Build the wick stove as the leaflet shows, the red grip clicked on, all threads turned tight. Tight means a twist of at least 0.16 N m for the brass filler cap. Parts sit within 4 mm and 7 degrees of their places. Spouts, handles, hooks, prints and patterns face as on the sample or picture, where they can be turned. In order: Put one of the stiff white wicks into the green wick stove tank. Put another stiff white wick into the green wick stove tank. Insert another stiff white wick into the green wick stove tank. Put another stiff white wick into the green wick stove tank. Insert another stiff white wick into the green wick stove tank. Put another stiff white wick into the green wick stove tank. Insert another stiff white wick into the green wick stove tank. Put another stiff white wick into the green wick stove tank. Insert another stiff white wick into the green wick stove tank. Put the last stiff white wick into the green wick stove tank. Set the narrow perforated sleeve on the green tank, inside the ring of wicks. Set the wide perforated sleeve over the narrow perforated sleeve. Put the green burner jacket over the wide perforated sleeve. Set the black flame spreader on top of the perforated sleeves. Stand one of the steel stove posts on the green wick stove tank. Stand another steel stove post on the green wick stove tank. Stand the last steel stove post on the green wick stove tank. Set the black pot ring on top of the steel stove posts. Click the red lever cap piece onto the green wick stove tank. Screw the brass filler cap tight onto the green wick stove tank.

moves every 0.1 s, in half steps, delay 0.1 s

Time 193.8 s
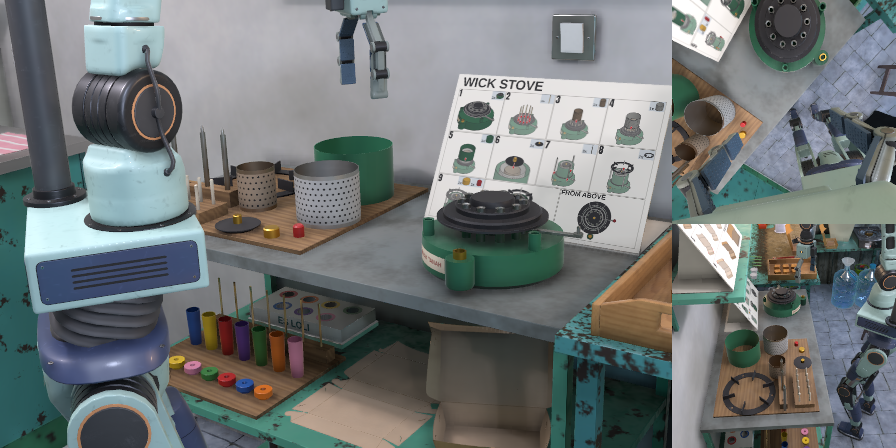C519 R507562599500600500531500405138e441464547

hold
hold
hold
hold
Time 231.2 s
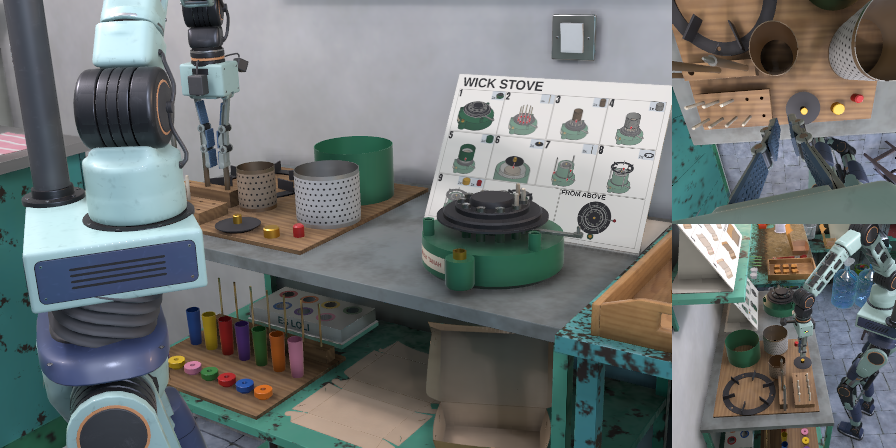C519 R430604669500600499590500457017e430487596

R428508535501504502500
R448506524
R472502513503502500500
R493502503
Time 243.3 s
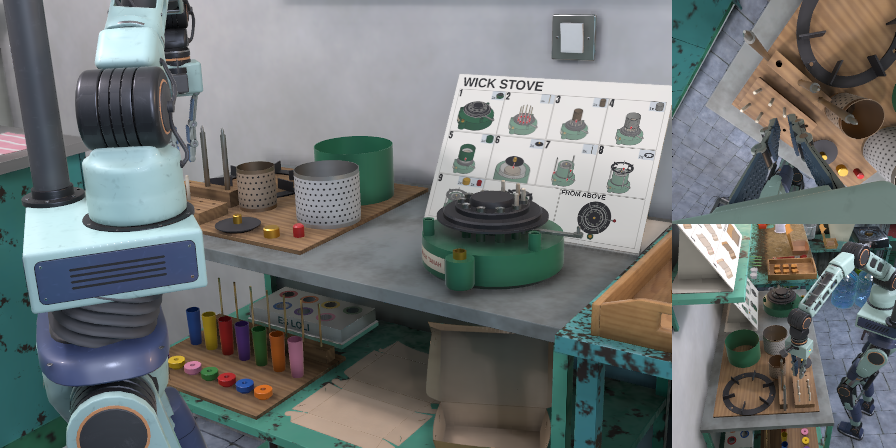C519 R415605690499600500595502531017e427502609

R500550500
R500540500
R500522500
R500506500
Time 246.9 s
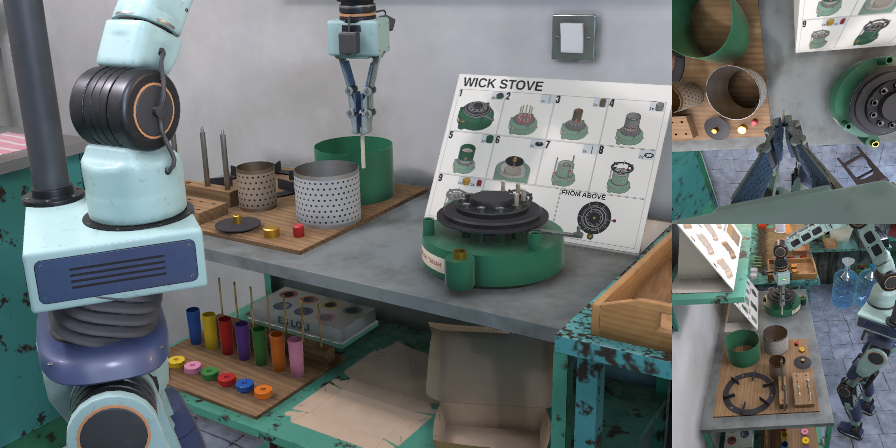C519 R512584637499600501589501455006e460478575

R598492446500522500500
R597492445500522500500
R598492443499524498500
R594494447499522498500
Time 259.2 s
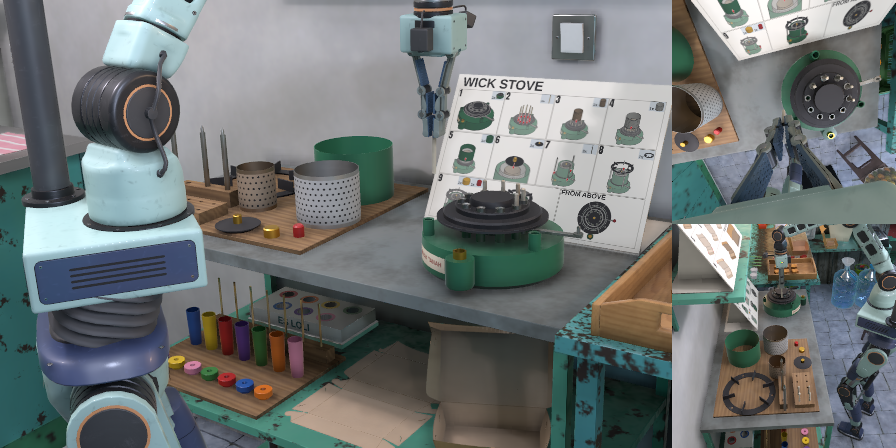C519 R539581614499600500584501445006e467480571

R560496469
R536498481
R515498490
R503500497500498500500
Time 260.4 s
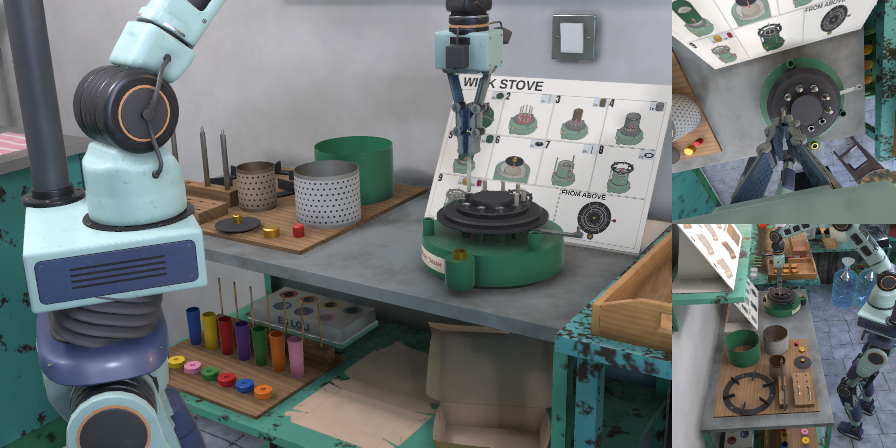C519 R550589608499600499580500440006e477487572

R500510500500536500500
R500508500500536500500e494504515
R500512500500534500500
R498520501500532500500
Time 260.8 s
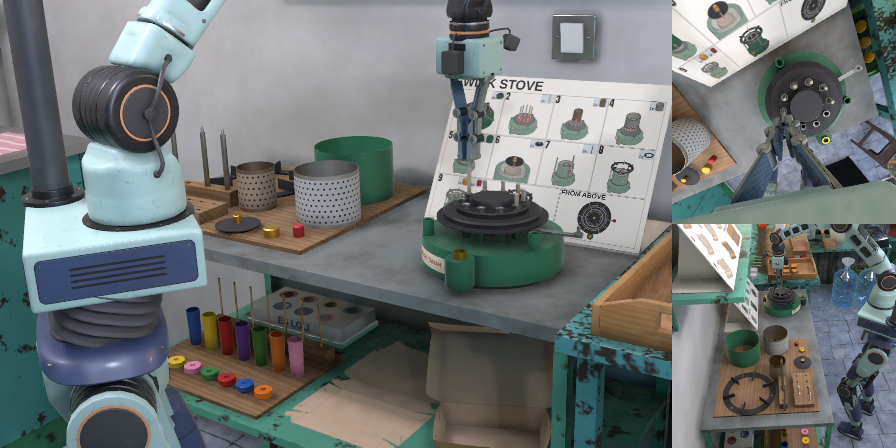C519 R550591609499600499562500422006e476488575

R500528500500518500500
R500536500500506500500
R500540500
R500540500
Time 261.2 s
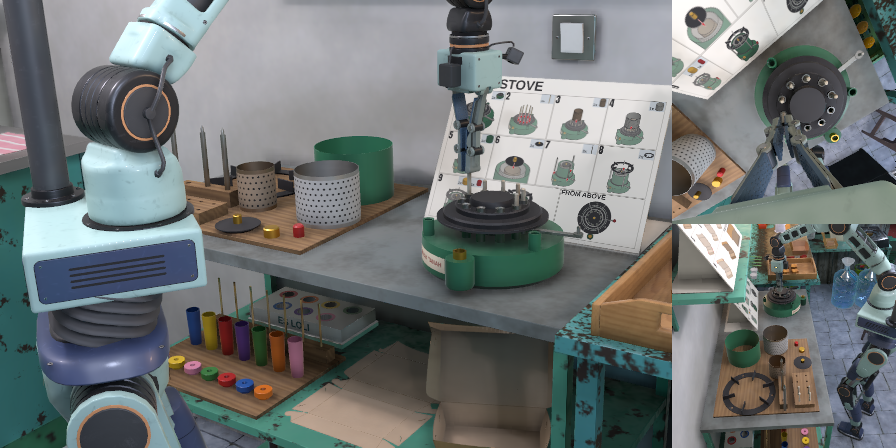C519 R550597609499600499555500416006e477489576

R500534500
R500524500
R500520500
R500516500
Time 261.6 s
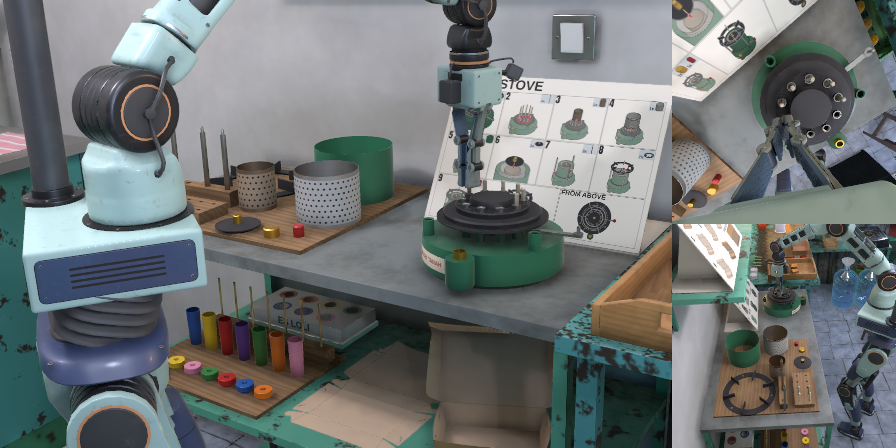C519 R550603609499600499555500416006e479491577

R500510500
hold
hold
R500508500500500500511
R500504500
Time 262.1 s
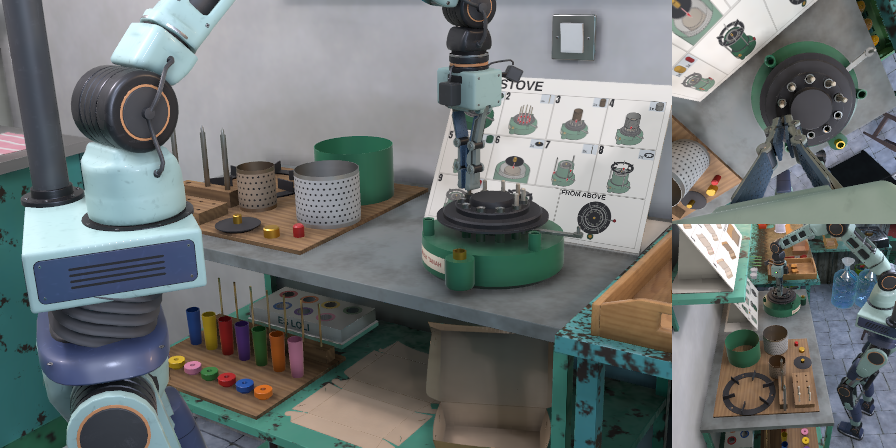C519 R550603609499600499555500417005e479492578

hold
R500496500
R498468501
R495438504
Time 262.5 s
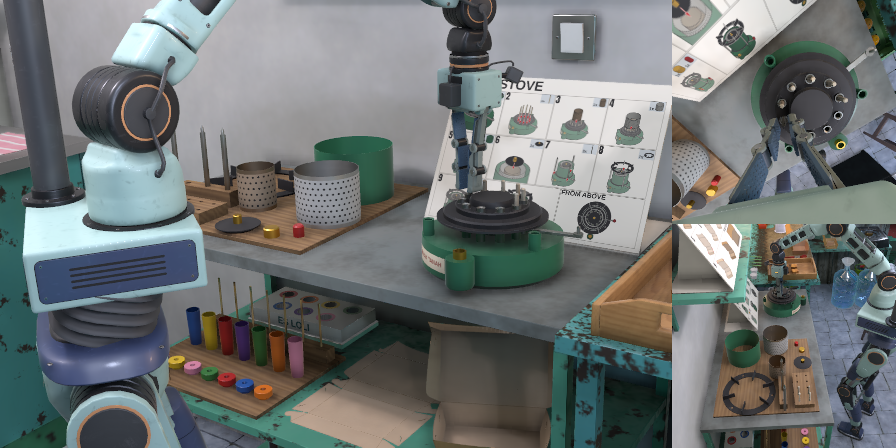C519 R550601609499600499555500416017e478491577

R474426516500498500500
R450430530500496500500
R427460546500494500500
R412492553498492501500
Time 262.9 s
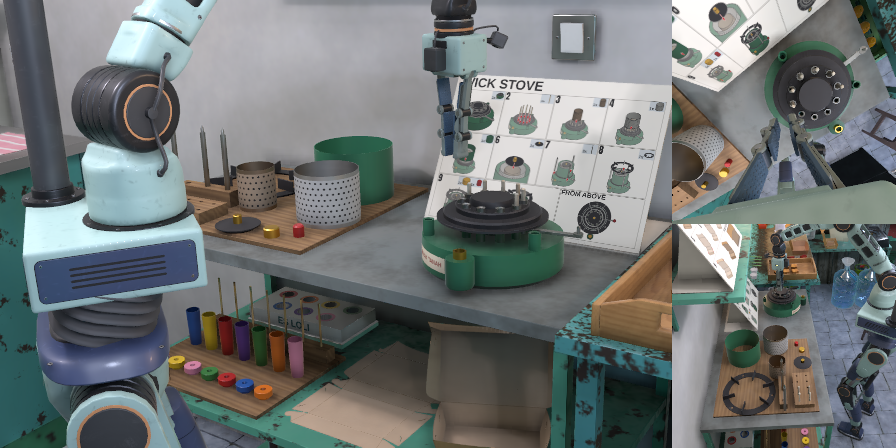C519 R543588613500600500557500418017e472485575

R406512558500492503500
R406514558501492502500
R407514557500494500500
R407512557500494500500
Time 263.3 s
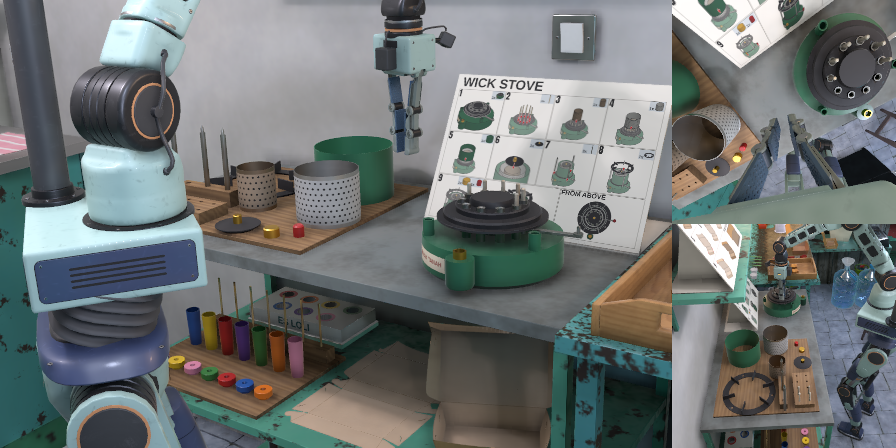C519 R523590625499600500561500421017e462480576

R407512560501492502500
R409512556501492502500e461498519
R407514557500492500500
R407514557500494500500
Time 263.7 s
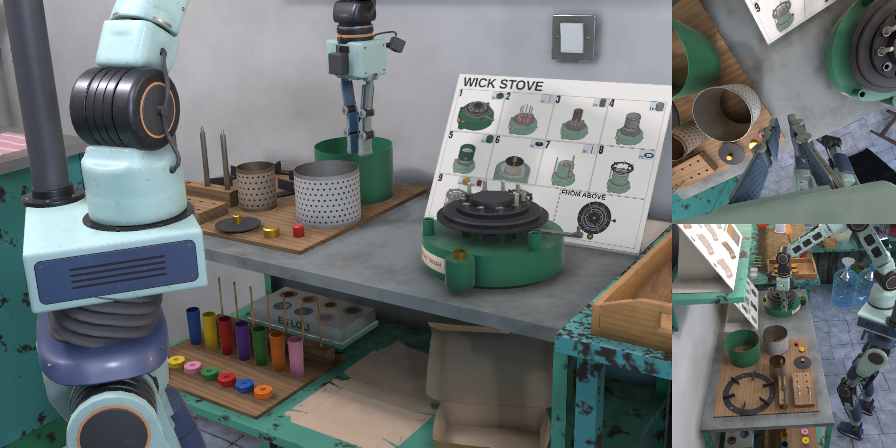C519 R500593639500600499566500425017e451479581

R406514558501494502500
R409512556501492502500
R407512557500492500500
R409512559500492500500
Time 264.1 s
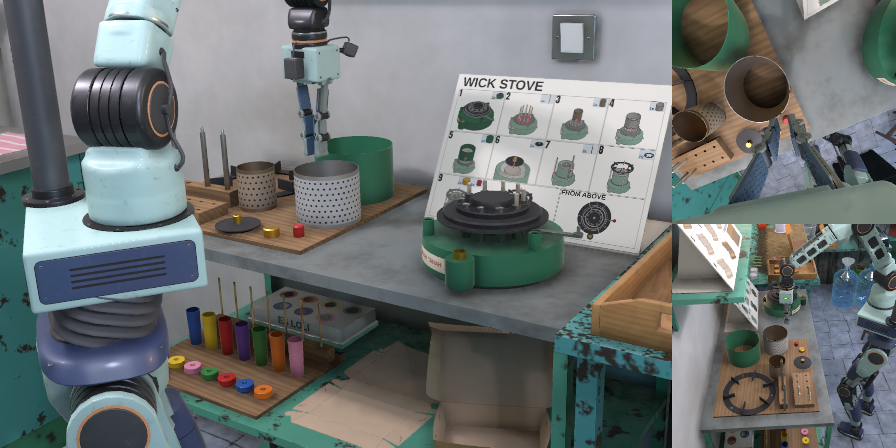C519 R479596651500600500570500429017e443480585

R409514559500492500500
R407512557501492502500
R407512557501494502500
R409512559501494502500
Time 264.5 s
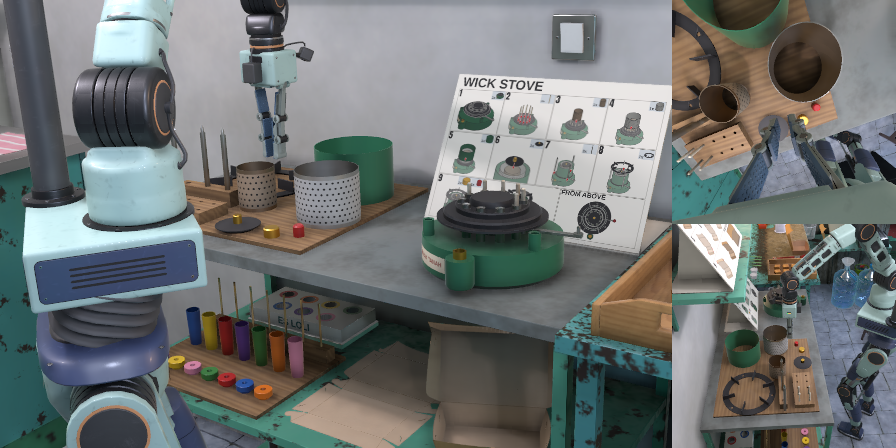C519 R459599664499600500574500432017e437483591

R409514559500492500500
R407514557500492500500
R407512557501492502500
R406512558503492500500e457536535
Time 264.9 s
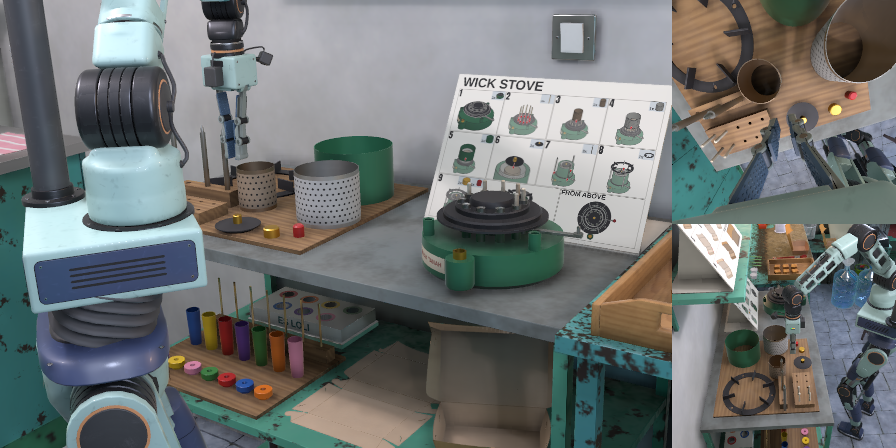C519 R441601675499600499577500436017e431488597

R410512557502492499500
R406512558500492500500
R413512555501494502500
R419512550503494500500
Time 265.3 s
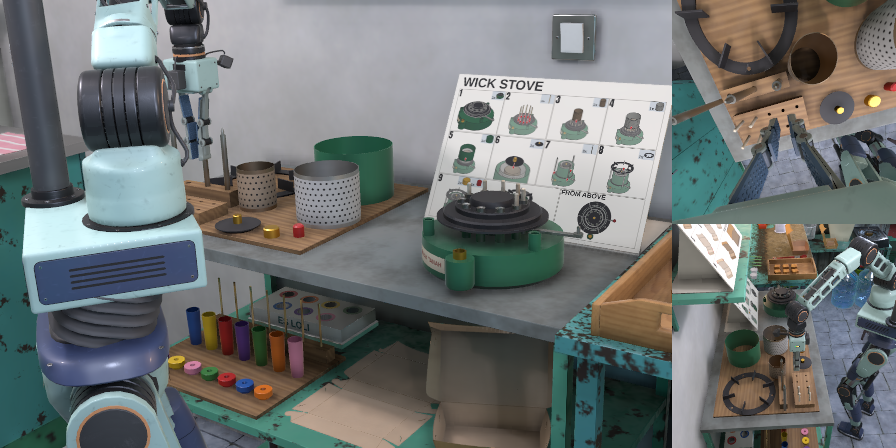C519 R421604687500600499581500441017e422497605

R435508540503494500500
R450506530
R474504516501498502500
R491502505
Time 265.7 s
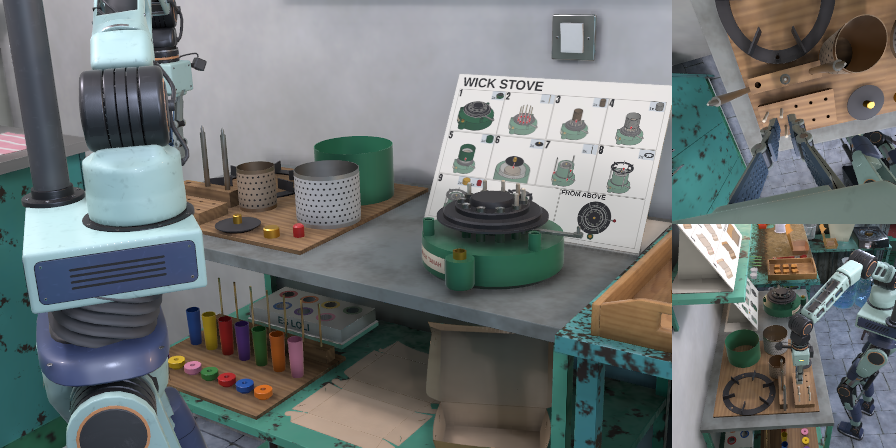C519 R408606694500600500582500443017e416506611

hold
hold
R501522502
R501542502
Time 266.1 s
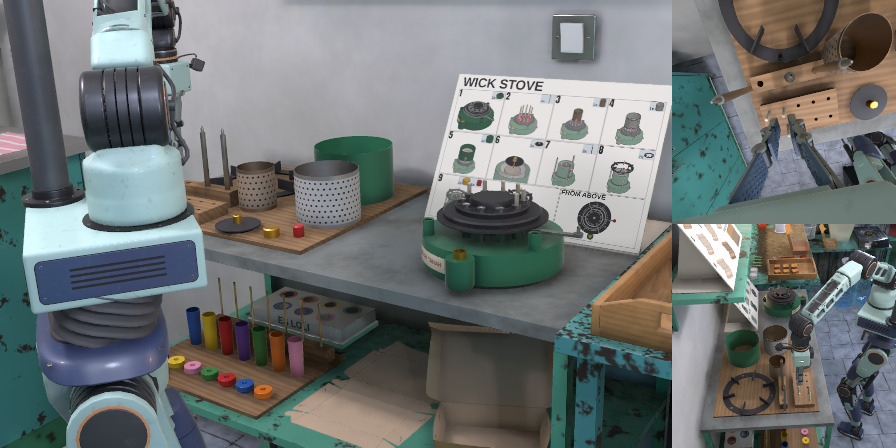C519 R408607695499600500583501444017e416508611

R500550500
R500540500
R500522500
hold
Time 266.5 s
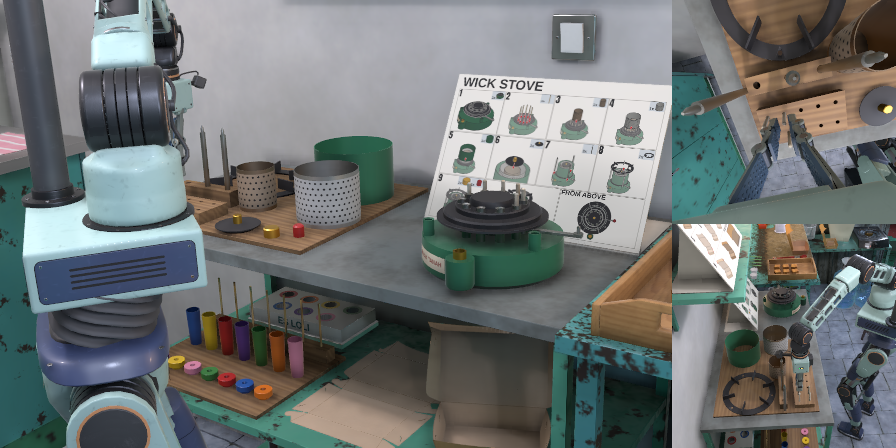C519 R408616695499600500582501443017e415511613

hold
R500500500500500500483
hold
hold
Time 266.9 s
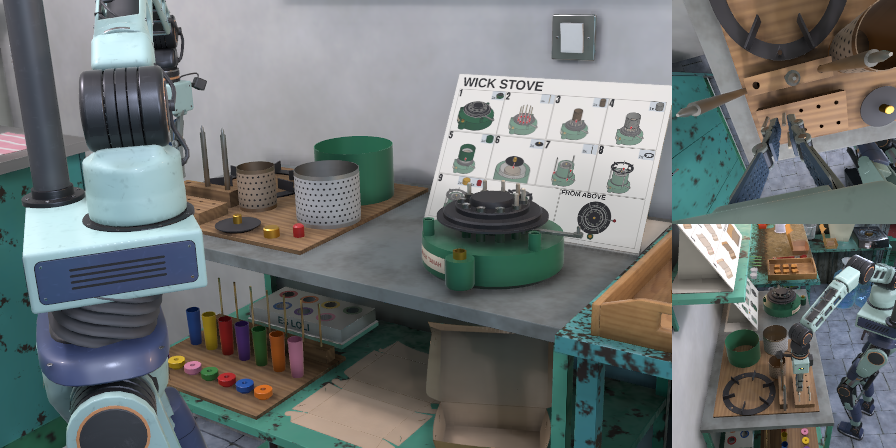C519 R408616695499600500582501443010e415511613

hold
hold
hold
R500494500
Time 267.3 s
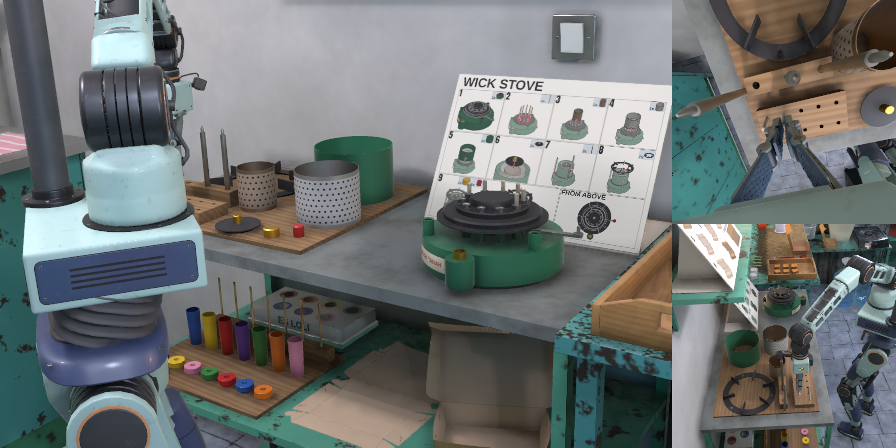C519 R408616695499600500582501443006e415511613

R500470500
R502440499
R505412496
R514400491
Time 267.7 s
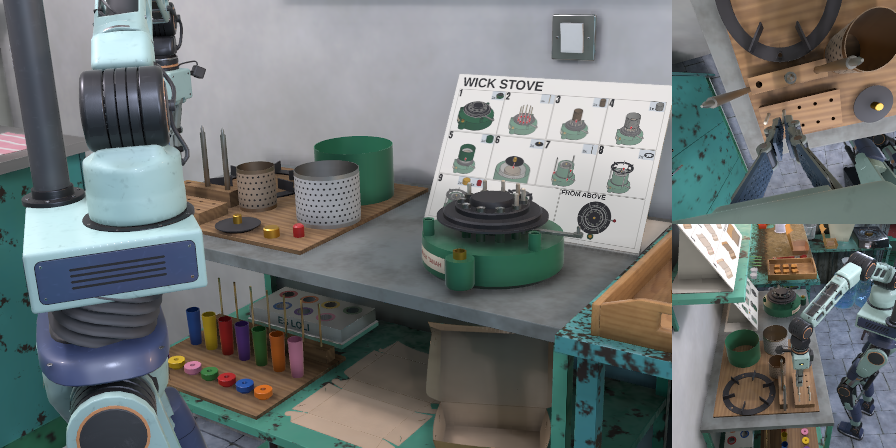C519 R408607695499600500583501444006e416508612

R537416475
R561440458
R580464446
R586484441
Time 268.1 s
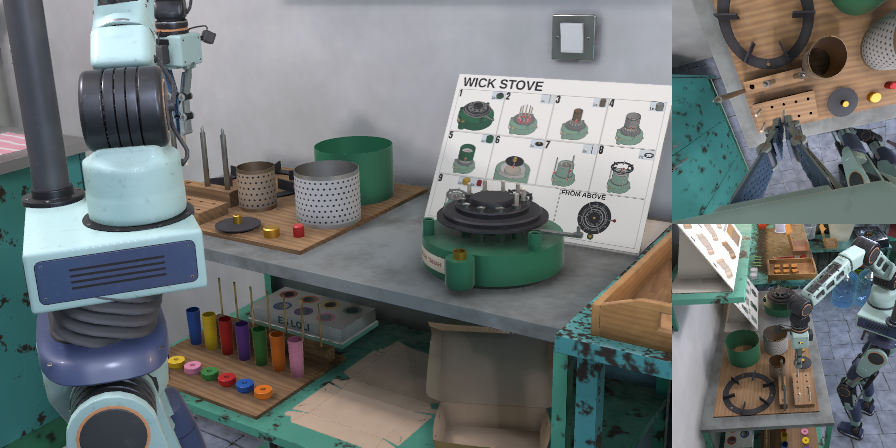C519 R418590688499600501583501444006e420496604

R589494438
R587494439e528460462
R587494439e527466463
R589494438e531470462
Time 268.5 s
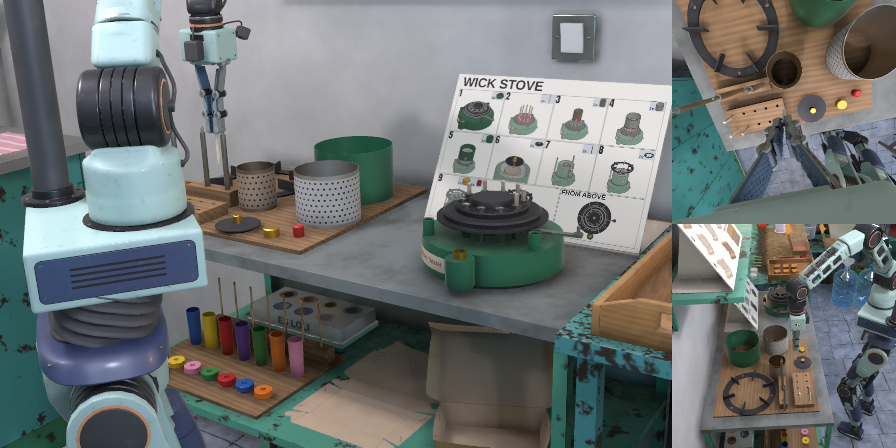C519 R437589675499600500583501444006e427486595

R590494440e532472464
R589492438498498501500e531476465
R587494439
R589494438
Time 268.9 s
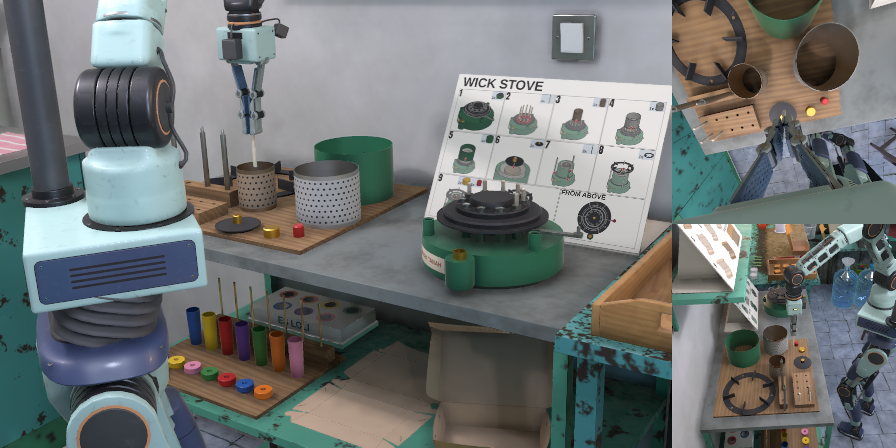C519 R457587662499600500583501445006e434479586

R586492441499500498500
R586494441
R590494440
R590494440
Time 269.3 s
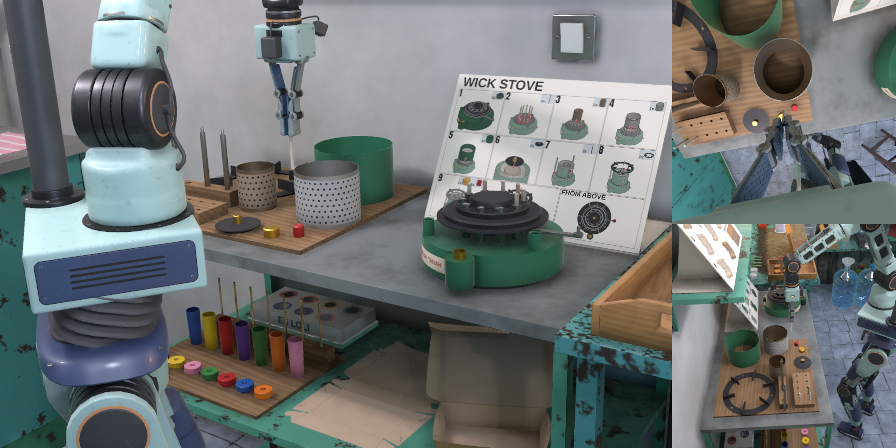C519 R476586649499600500583501445006e441475579

R592492438
R587494439499498498500
R589494438
R587494439
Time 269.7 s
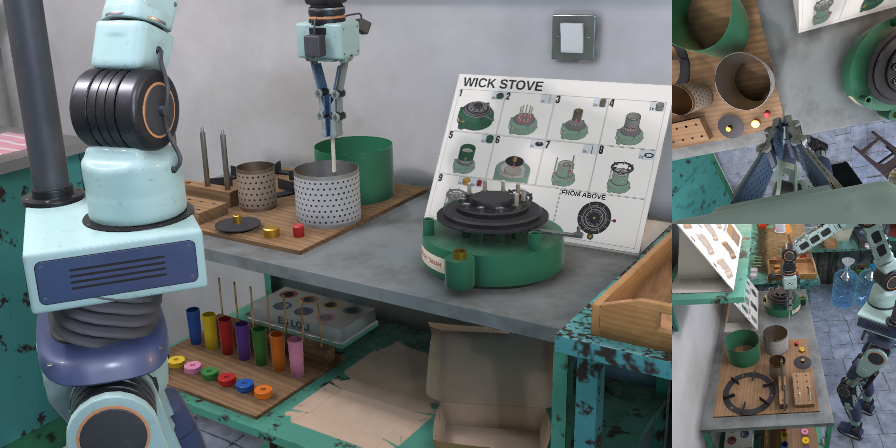C519 R495584636499600500584501445006e447474574

R589492441
R590492440
R587494439
R586494441
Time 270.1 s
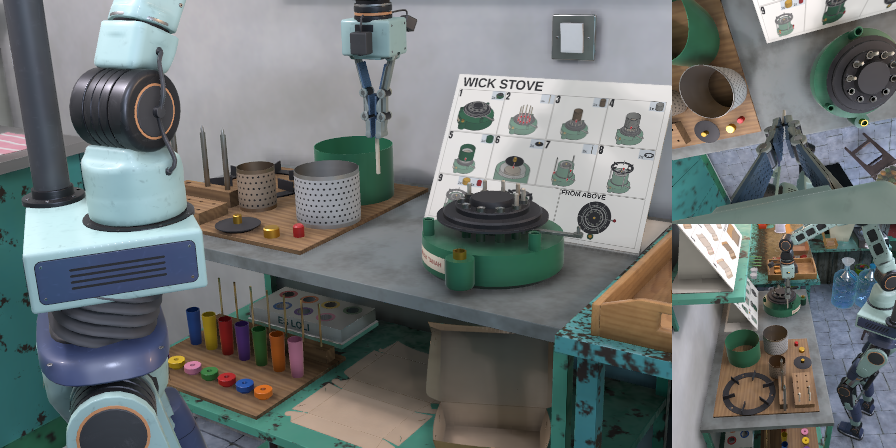C519 R515583623499600500584501445006e454474571

R590492440
R589492441500498500500
R583494443
R576496448e534516498
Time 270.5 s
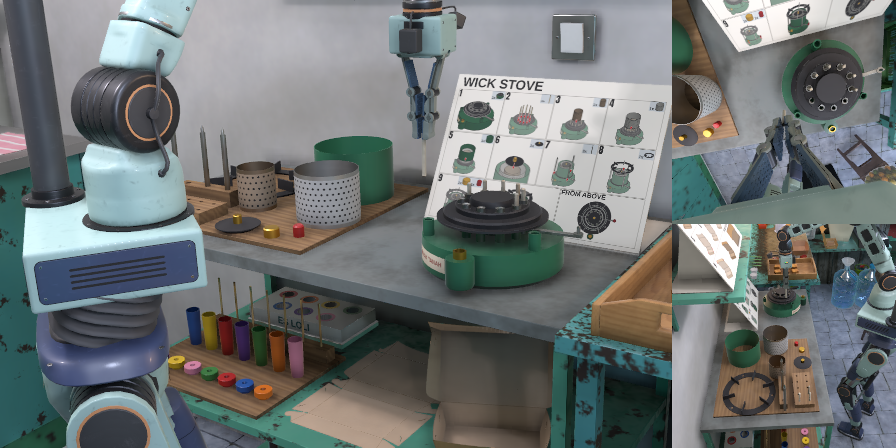C519 R537581609499600500584501446006e466478568

R561496458
R544496469
R523498484
hold
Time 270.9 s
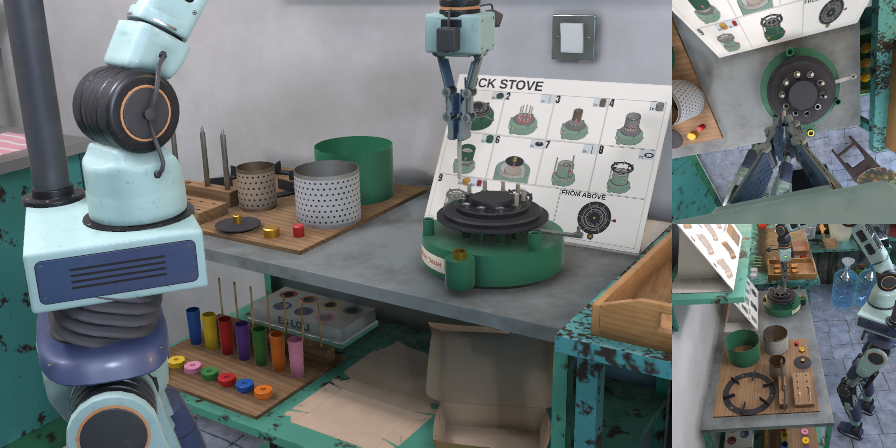C519 R547580602499600500584501446006e470480568

hold
hold
R500520500
R500538500
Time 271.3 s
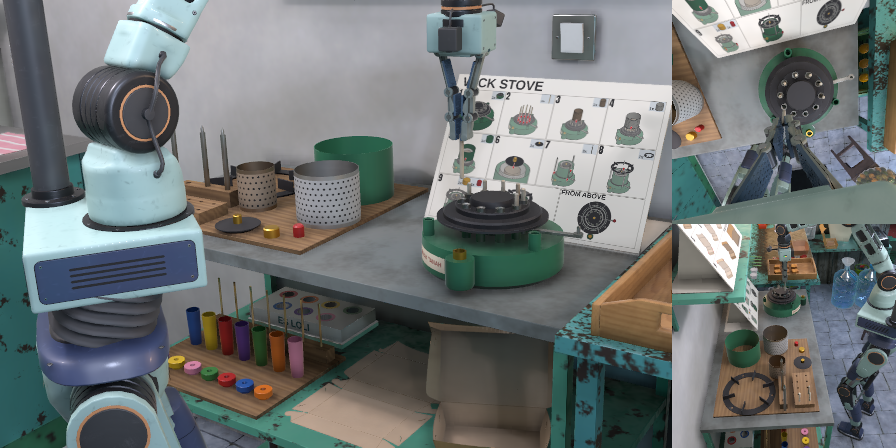C519 R547581602499600500584501446006e471481568

R500540500500504500500
R501530502500510500500
R498522501500520500500
R498518501500528500500
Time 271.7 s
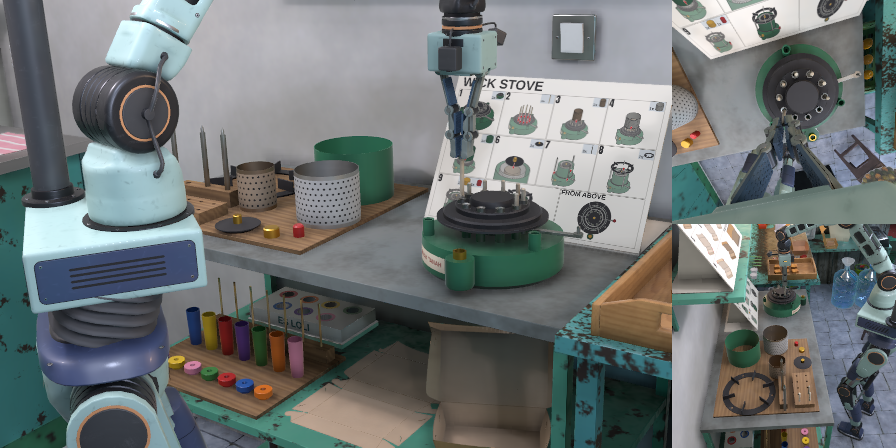C519 R547589602499600500580501440006e473483570

R500510500502534499500
R502508499500536500500
R500512500500534500500
R500518500500530500500
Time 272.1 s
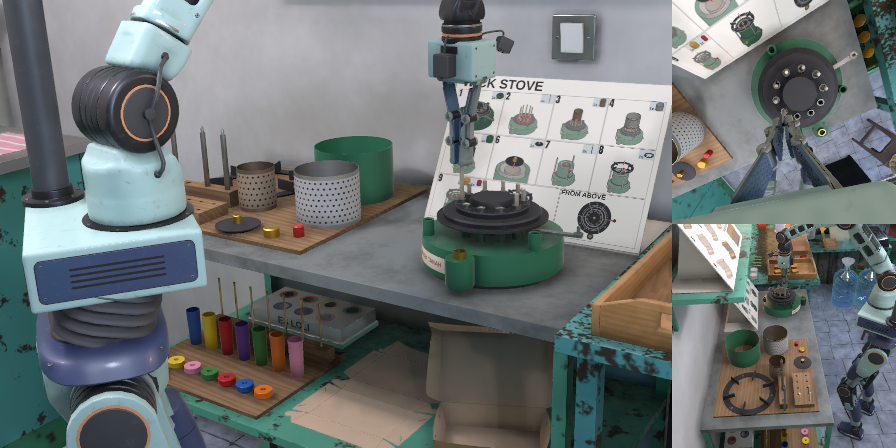C519 R547591602499600500562501421005e473484572

R500528500500518500500
R500536500
R500542500
R500540500
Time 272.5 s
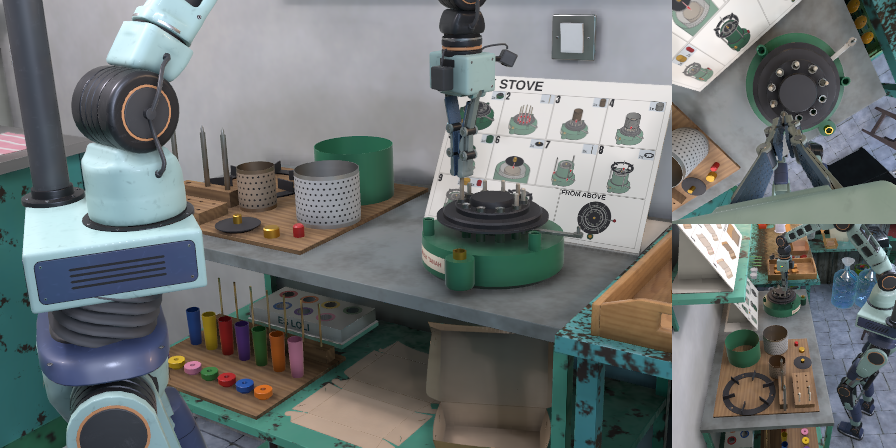C519 R547597602499600500555501416005e474485573

R500534500
R500526500
R500520500
R500516500
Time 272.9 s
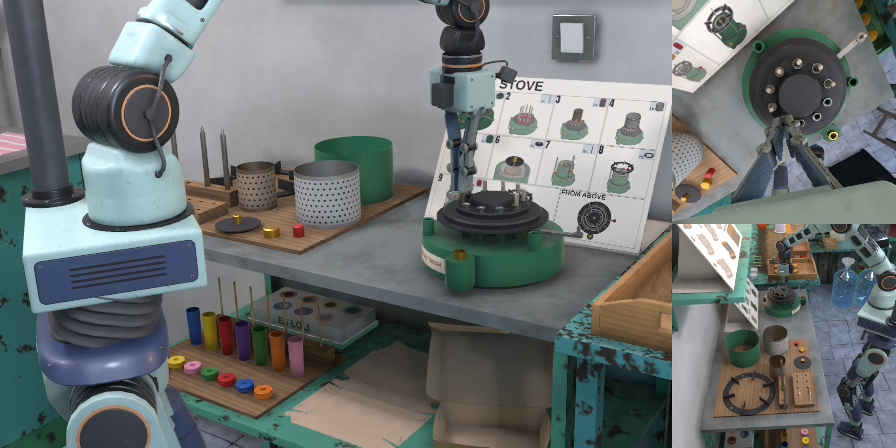C519 R547603602499600500555501417005e476488575

hold
R500510500500500500500
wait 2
R501506502500500500511
R501504502
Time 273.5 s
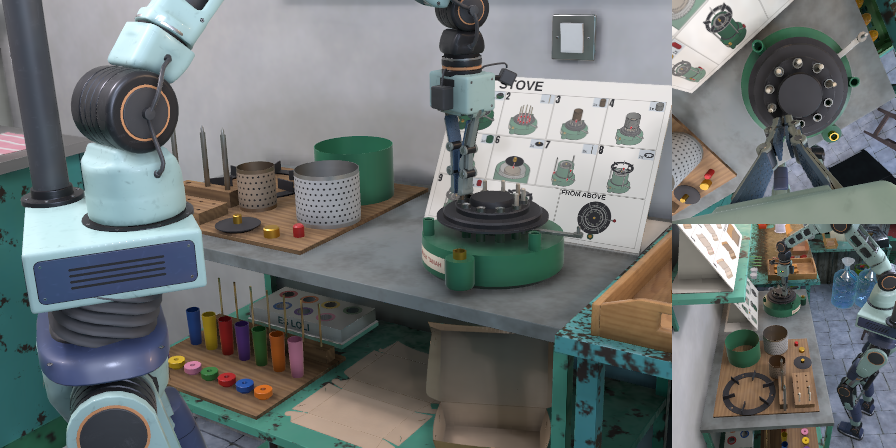C519 R547603602499600501555501417005e476488575

R500502500
R499492498
R498466501
R495440504e475480495
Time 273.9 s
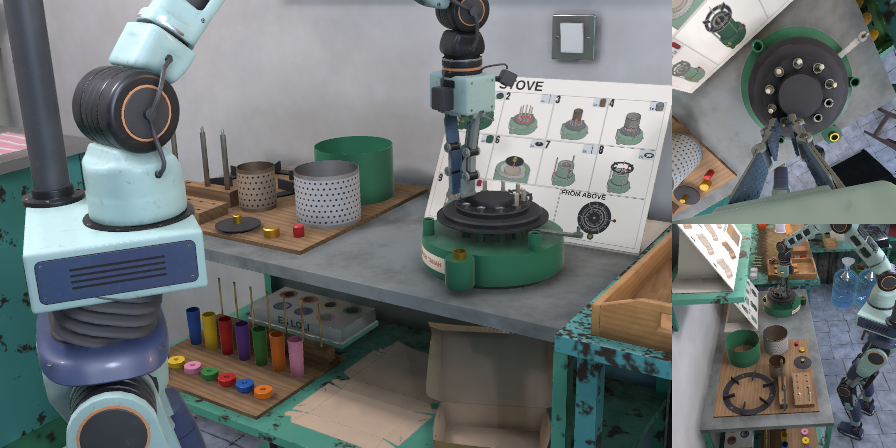C519 R546603602499600500555501416017e475487574

R474426516500498500500
R447430530500496500500
R424460543500494500500
R411494552498494501500
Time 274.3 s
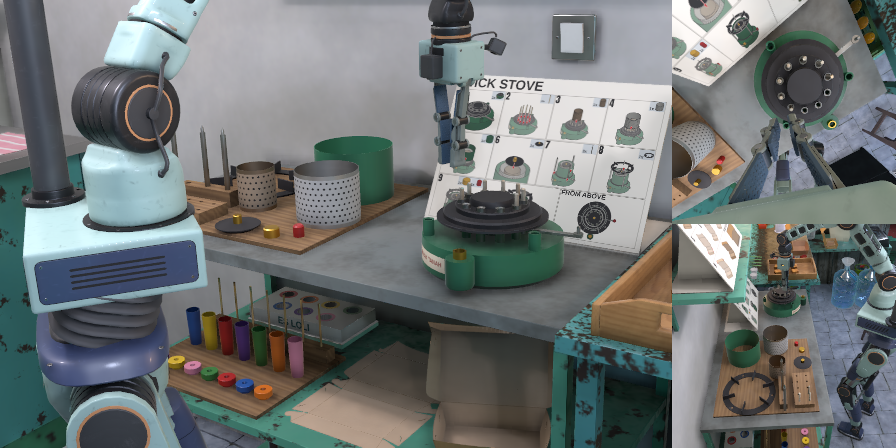C519 R539588607500600501557501418017e465479572

R404512557498492501500
R406514558500492500500
R404512557501492502500
R406512556501494502500
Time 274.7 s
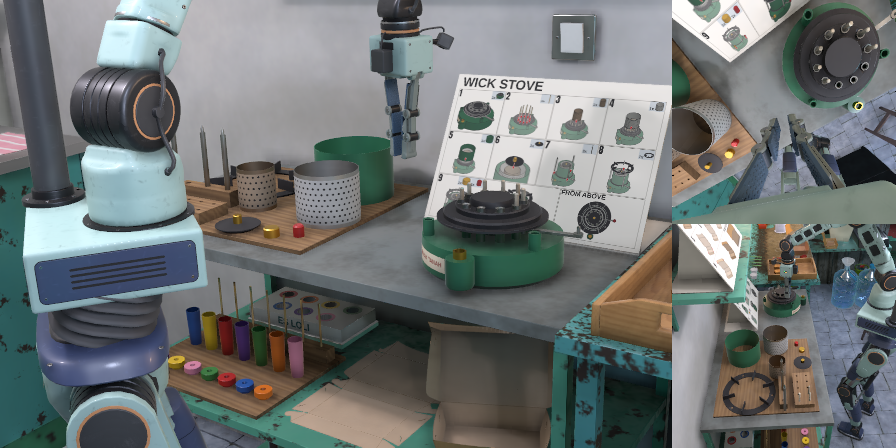C519 R518590618500600500561500421017e455476573

R406514556500494500500
R404514557498492501500
R406514556498492501500
R408514554501492502500
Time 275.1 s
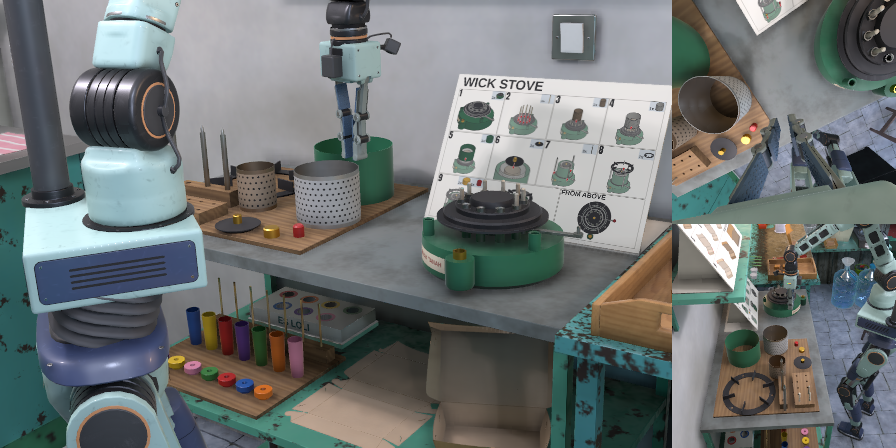C519 R500592629500600500565500424017e449475574

R406512556501492502500
R408512554500492500500e464504522
R404514557500492500500e462508526
R409512556501494502500
